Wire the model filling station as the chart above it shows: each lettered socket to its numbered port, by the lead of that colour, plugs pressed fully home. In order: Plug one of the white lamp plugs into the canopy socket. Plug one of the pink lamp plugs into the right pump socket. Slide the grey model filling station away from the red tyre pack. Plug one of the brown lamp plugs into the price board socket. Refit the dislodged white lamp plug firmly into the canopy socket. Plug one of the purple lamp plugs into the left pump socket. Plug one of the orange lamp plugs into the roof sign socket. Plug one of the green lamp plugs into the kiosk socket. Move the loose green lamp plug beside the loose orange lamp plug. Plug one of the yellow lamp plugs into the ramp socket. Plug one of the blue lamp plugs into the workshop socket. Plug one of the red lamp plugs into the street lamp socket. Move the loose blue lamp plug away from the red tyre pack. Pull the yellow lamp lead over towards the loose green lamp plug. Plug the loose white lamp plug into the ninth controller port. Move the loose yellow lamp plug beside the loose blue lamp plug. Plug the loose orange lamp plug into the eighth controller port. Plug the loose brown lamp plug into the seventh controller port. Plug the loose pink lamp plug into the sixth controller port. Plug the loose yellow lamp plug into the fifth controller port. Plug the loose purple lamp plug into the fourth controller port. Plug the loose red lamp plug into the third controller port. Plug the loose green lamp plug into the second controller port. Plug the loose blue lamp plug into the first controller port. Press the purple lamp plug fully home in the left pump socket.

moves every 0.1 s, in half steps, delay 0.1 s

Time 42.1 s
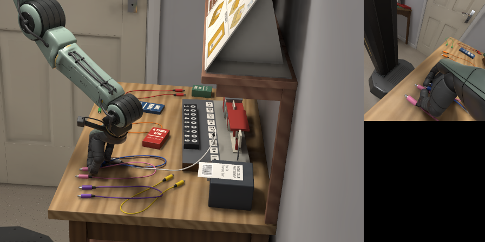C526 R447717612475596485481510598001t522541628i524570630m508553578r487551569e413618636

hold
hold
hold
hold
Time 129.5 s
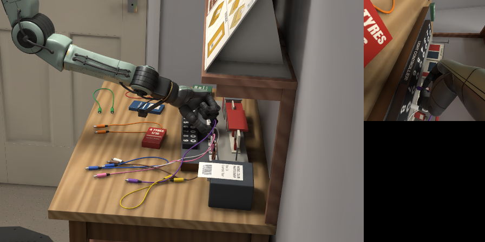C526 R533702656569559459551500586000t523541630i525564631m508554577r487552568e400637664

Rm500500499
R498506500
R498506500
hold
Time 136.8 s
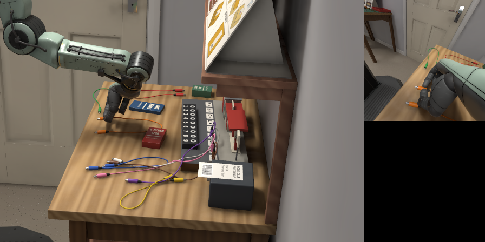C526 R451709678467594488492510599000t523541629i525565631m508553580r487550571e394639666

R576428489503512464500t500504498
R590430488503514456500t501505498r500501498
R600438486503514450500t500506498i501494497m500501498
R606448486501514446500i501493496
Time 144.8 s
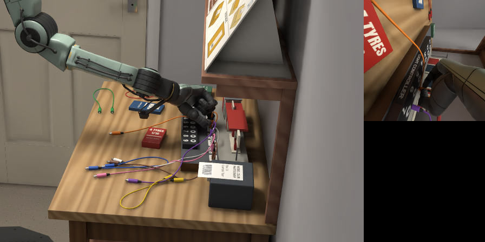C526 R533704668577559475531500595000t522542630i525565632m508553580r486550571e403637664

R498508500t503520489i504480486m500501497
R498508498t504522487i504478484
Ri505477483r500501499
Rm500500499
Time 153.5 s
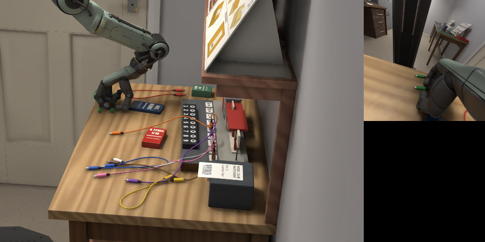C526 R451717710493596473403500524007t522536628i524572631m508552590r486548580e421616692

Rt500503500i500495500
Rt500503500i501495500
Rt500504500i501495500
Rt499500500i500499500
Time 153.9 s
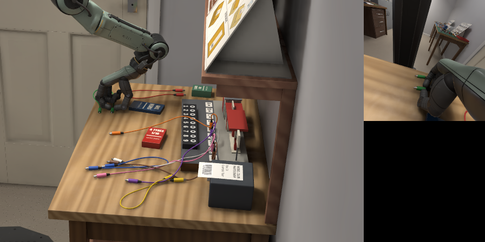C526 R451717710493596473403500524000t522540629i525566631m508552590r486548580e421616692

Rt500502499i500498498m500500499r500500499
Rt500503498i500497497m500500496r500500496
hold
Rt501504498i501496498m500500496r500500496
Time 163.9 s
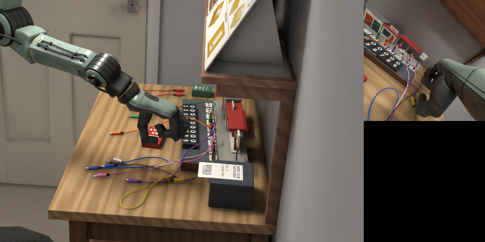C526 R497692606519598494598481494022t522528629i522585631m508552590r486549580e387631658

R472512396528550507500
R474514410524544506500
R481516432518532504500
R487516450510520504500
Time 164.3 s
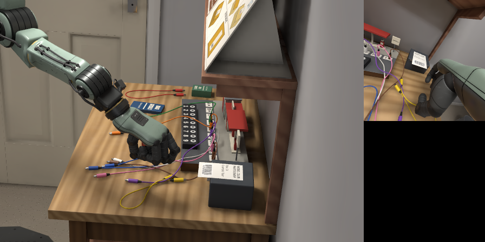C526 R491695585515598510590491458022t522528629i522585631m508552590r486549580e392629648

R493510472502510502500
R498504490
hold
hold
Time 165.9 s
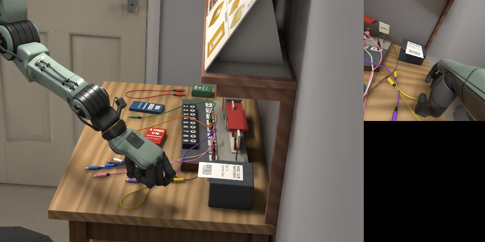C526 R489706580515598512587493452022t522528629i522585631m508552590r486549580e394636645

hold
R516524504
R532544507500502500500
R528546509
R514536506
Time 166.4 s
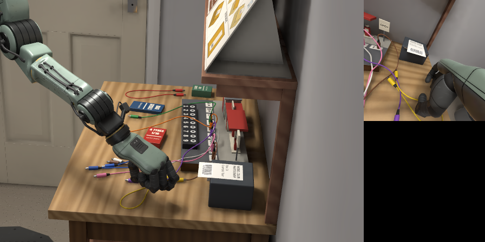C526 R493711581515598512587493451022t522528629i522585631m508552590r486549580e397635643

R504526504
R498514502
R498506500
hold
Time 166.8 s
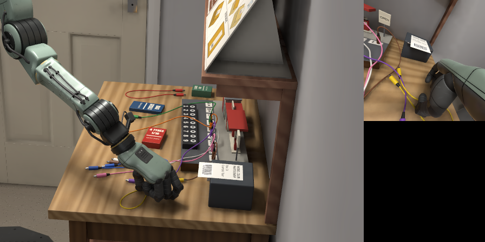C526 R495717582515598512587493451021t522528629i522585631m508552590r486549580e399634641

R500504492t500499500
R498504482
R493504470
R491502460
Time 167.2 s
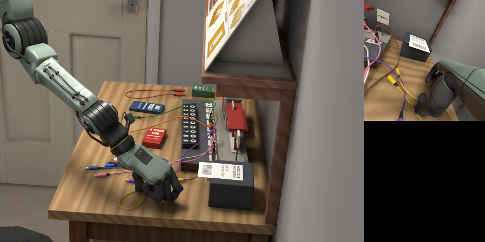C526 R495717579515598512587493451022t523528628i522585631m508552590r486549580e401633639

R491502452
R491502448
R491502448t498500501
R491502452t497500501
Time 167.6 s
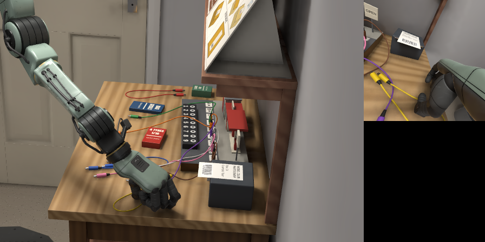C526 R493717570515598512587493451022t524528628i522585631m508552590r486549580e403630633

R491502460
R493502470
R496502482
R498500494
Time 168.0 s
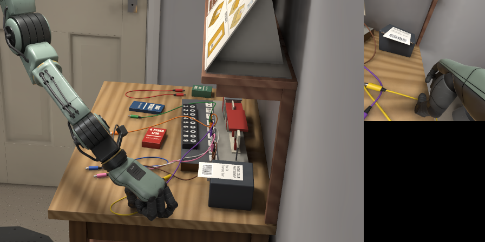C526 R491717561515598512587493451021t523528629i522585631m508552590r486549580e406625624

R500492498
R500480504
R498468522506500500500
R495462542512500498500t501500499
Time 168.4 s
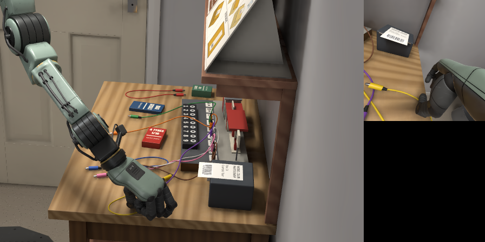C526 R491715561515598512587493451022t521528629i522585631m508552590r486549580e405626626

R495468548514500496500
R495480550514498498500t501500500
R495488550514498498500t501500500
R495496548516500498500
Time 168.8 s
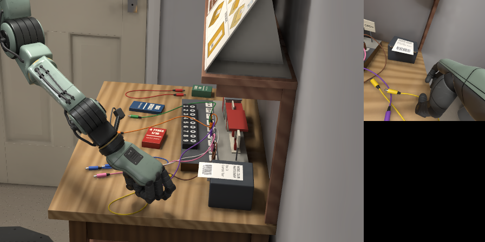C526 R490708571516596521587496450021t522528628i522585631m508552590r486549580e400631634

R495498548516500496500
R495496544514500496500
R497498528
R500500510
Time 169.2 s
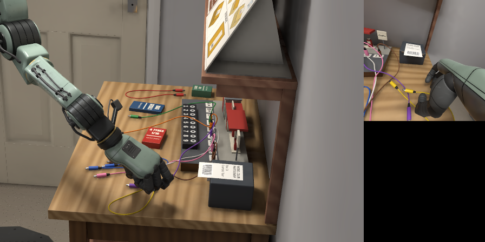C526 R489707582518593531587500450021t522528629i522585631m508552590r486549580e396634639

hold
R500502500502500500500
R500498502502498500500
R498490520500492500500
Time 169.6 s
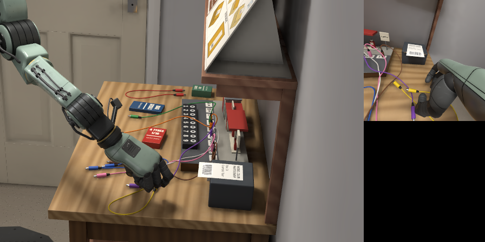C526 R489707583519593532587500450021t522528629i522585631m508552590r486549580e396635640

R497482542500486500500
R497482568502472498500
R498482586502460496500
R496486600502450498500
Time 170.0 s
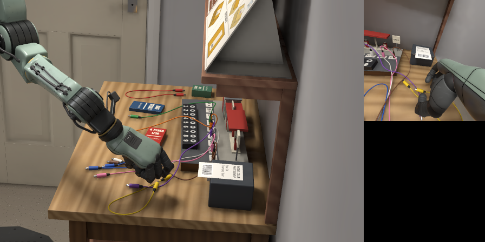C526 R488703595514593535594499465021t522528629i522585631m508552590r486549580e393637645

R496488612504444498500
R496490616506444498500
R496494618506444498500
R496496618506442498500
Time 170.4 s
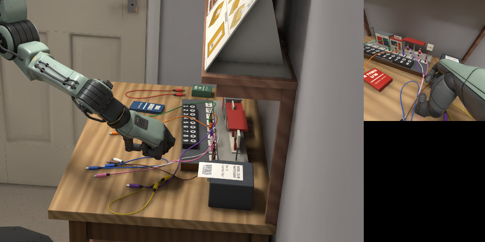C526 R486701617502592539600498500021t522528629i522585631m508552590r486549580e393637648

R496498618506442498500
R498500618506444500500
R496502620506444500500
R496504620506444500500
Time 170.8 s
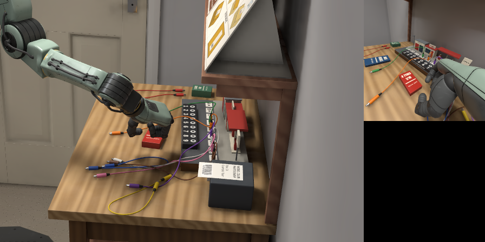C526 R484701646483591538588497547021t522528629i522585631m508552590r486549580e399637652

R494506620506444502500
R494508620506444502500
R492512618506446500500
R492514608506452500500
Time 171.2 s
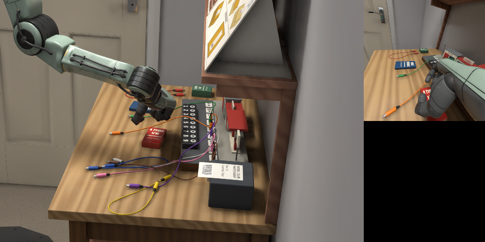C526 R482702672468590530561495579021t522528629i522585631m508552590r486549580e408634657

R492514594504458502500
R493514572502472502500
R493514550502484500500
R495510528
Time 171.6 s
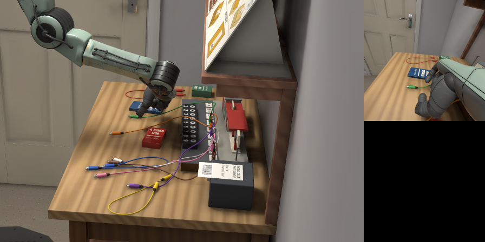C526 R480706691459589522537494593021t522528629i522585631m508552590r486549580e416631662

R500502510502498500500
R500500502
hold
hold
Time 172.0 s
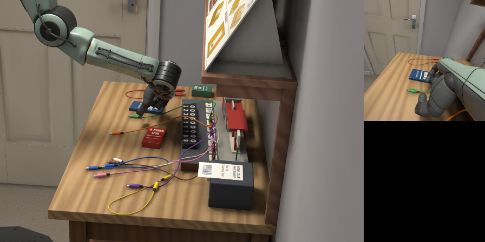C526 R479707693459589522535493594021t522528629i522585631m508552590r486549580e417631662

hold
R490514508t500502500i500498499
R480528516t500505500i501494499
R476532520498502500500
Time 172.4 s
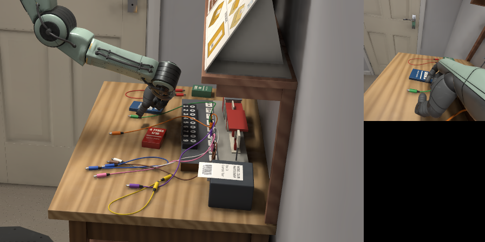C526 R479708694459589522535493593021t522528629i522585631m508552590r486549580e416631662

R480530518498502498500i501495500
R486530510i500496500
R494528504t500501500i500496500
R498516500t500502500i500495500
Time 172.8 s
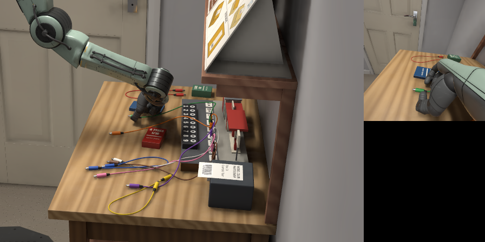C526 R474715697459589521535494593013t522533629i523578630m508552590r486549580e413633664

R500506500t500503500i501496500
R500500500t500504500i501496500
Ri500495500
Rt500503500i500496500
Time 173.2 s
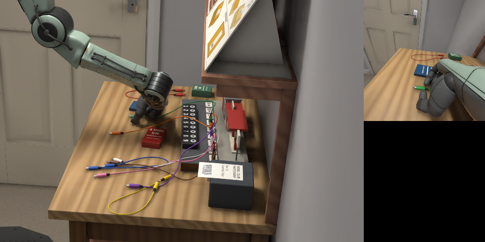C526 R474717697460589521535494593007t523536629i524573630m508552590r486549580e414632664

Rt500503500i500495500
Rt500503500i501495500
Rt500504500
Rt500504500i501495500
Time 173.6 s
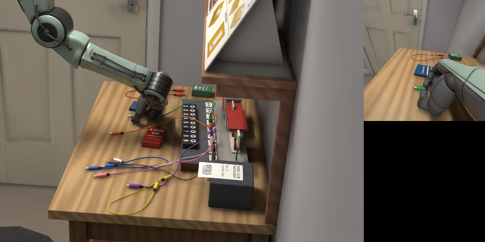C526 R474717697460589521535494593000t523540629i525566631m508552590r486549580e414632664

Rt500500499i500499500
Rt500503498i500497498m500500498r500500499
Rt500505498i501495498m500499496r500500496
hold
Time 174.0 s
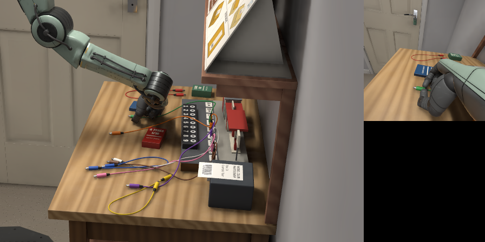C526 R474717697460589521535494593000t523541629i525565631m508552589r486549579e414632664

Rm500500496r500500496
Ri500495497m500500496r500500497
Rt500505498m500500496r500500497
R498498500m500500496r500501497
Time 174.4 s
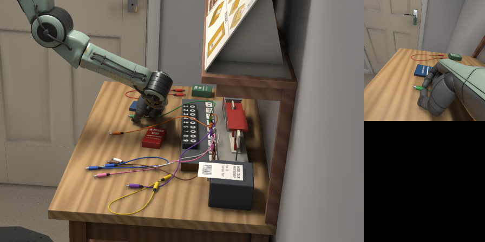C526 R474717697460589521535494593000t523542629i525565631m508552583r486549574e414632664

R494478498
R488456496m500501497r500501497
R480442492500502498500
R476436488500502498500
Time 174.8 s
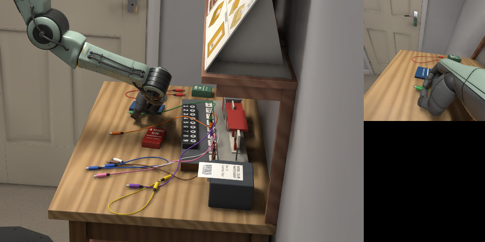C526 R473712697460589521535494593000t523542629i525565631m508552580r486550571e409634664

R470432481
R459430471500502500500
R451434461498502498500
R439448443498504498500
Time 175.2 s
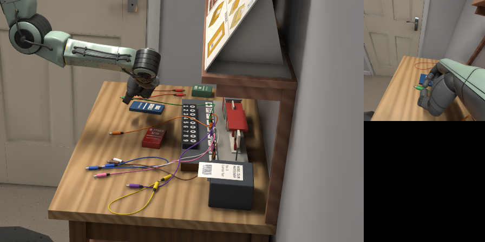C526 R466697693463590521537493593000t523542629i525565631m508553578r486550570e396639664

R433470429500504498500
R445522435500502498500
R463574449498502498500
R479596472498502498500
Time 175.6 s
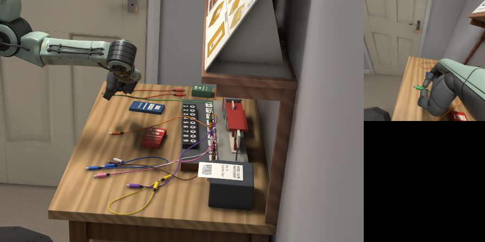C526 R452695678467592522540493591000t523542629i525565631m508553578r486550570e382641664

R490594494498502498500
R496576502496502498500
R498554502
R500530500
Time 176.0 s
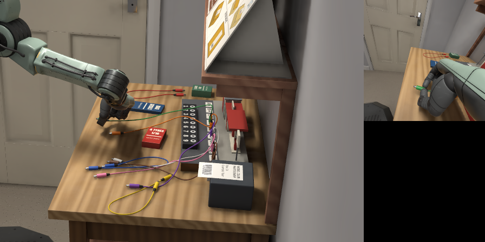C526 R450712676468592522541493591000t523542629i525565631m508553578r486550570e383641664

R500512500
hold
hold
hold
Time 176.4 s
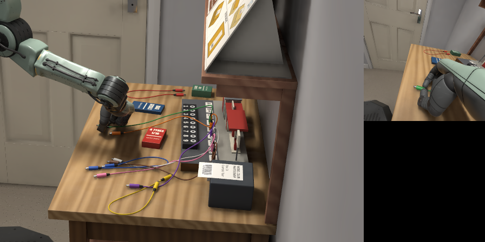C526 R450716676469593521542494591000t523542629i525565631m508553578r486550570e384641664

Rt500503499i501497499
Rt500501500i500499500
Rt500499500i500501500
hold
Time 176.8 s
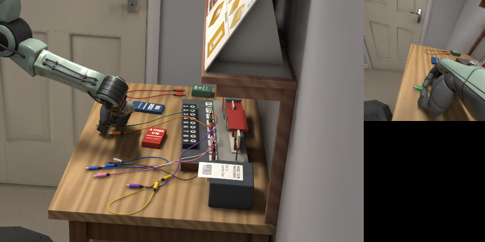C526 R450716676469593521542494591000t523541629i525565632m508553578r486550570e384641664

Rt500498500i500502500
Rt500498500i500502500
Rt500495500i499506500m500500502r500499502
Rt500493501i499510499m500499506r500499506
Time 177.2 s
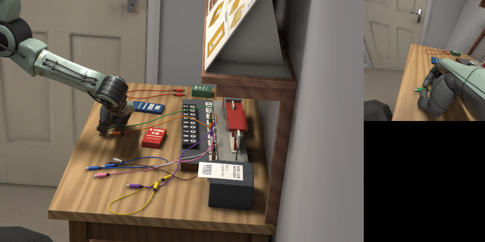C526 R450716676469593521542494591002t523539629i525567632m508553579r486550570e384641664

Rt500491501i499512499m500500507r500499507
Rt500490501i499511499m500500507r500499506
Rt500492499i499509500m500500505r500500504
Rt500496499i499505500
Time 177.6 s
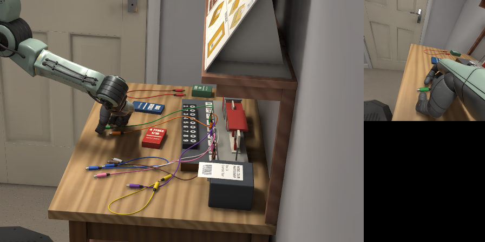C526 R450716676469593521542494591017t522530630i523580631m508552586r486548577e384641664

Rt500500499m500500502r500500502
Rt500502500
hold
Rt500501500
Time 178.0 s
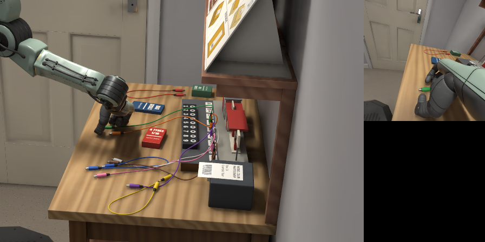C526 R450716676469593521542494591022t522527629i523585631m508552589r486548580e384641664

R500496500
R500490500
R504484490500502500500
R511478472500508500500
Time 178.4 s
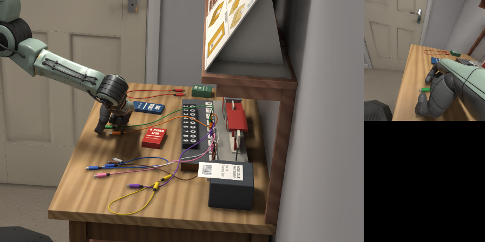C526 R450715676469593521542494591021t522528629i523585631m508552589r486548580e383641664

R521476448498516500500
R529476425498526502500
R536476407496534502500
R542478395496540504500
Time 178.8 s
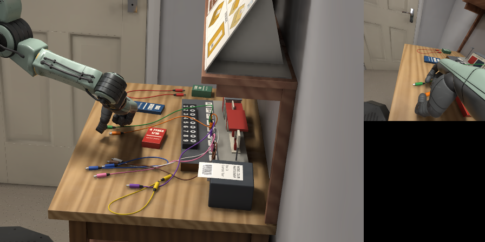C526 R455710665471593524553494585021t522528629i523585631m508552589r486548580e385641661

R544480387496544504500
R544484383496544502500
R546486383496544502500
R546488383496546502500
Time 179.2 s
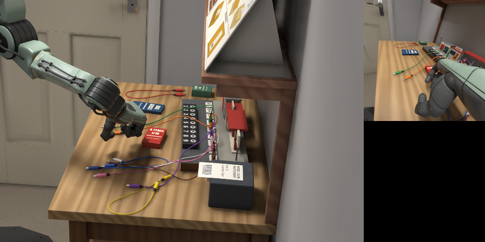C526 R466705638479593532580497560021t522528629i522585631m508552589r486548580e392638650

R546490383496546502500
R546492385496546502500
R546496385498546502500
R548500385498546500500
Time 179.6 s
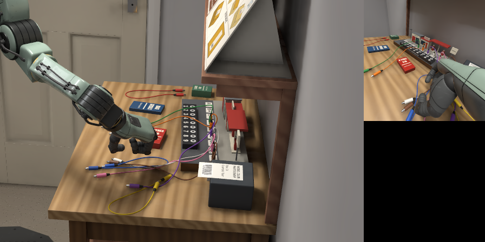C526 R475703615488593536594500533021t522528629i522585631m508552589r486548580e397635641

R546504389496546500500
R542508401496542500500
R535512421498534498500
R527514443498524498500
